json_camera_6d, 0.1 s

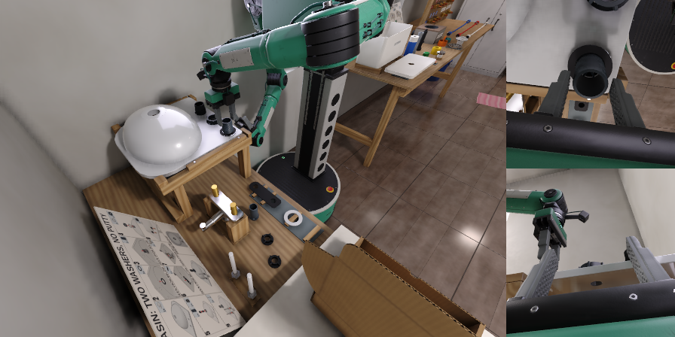R -67 -239 1052, -36 -42 -84, -68 -50 54, 80. L -97 -179 854, 5 70 71, 76 -48 43, 46. Base. Camera 751, -5 -71 -70
{"right": {"position": [-0.067, -0.239, 1.052], "rotation": [0.643, -0.759, 0.104, -0.678, -0.500, 0.540], "gripper": 0.080}, "left": {"position": [-0.097, -0.179, 0.854], "rotation": [-0.644, -0.519, 0.563, 0.764, -0.485, 0.427], "gripper": 0.046}, "base": [0.000, 0.000, 0.000]}

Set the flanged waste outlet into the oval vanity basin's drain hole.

{"right": {"position": [-0.067, -0.239, 1.052], "rotation": [0.643, -0.759, 0.105, -0.678, -0.499, 0.540], "gripper": 0.080}, "left": {"position": [-0.097, -0.172, 0.862], "rotation": [-0.644, -0.519, 0.562, 0.764, -0.484, 0.427], "gripper": 0.046}, "base": [0.000, 0.000, 0.000]}
